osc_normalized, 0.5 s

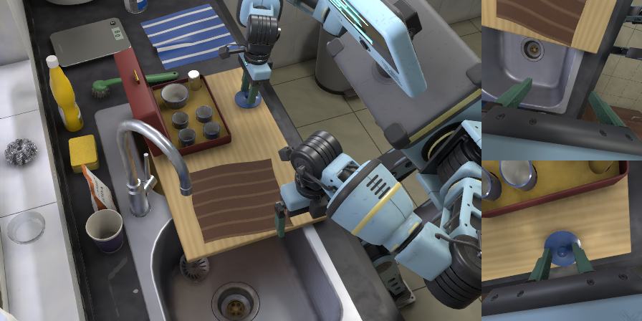R 410 -249 43, 17 0 -99, 1 -100 0, 40. L 456 248 150, -1 0 -100, -100 -1 1, 110. Base. Camera 784 821 1141, -20 -60 -77, -95 33 -1

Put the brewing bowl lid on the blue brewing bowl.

[-0.002, 0.002, 0.004, 0.000, 0.000, 0.000, 0.78, 0.000, 0.000, 0.000, 0.000, 0.000, 0.000, -1.00, 0.000, 0.000, 0.000]
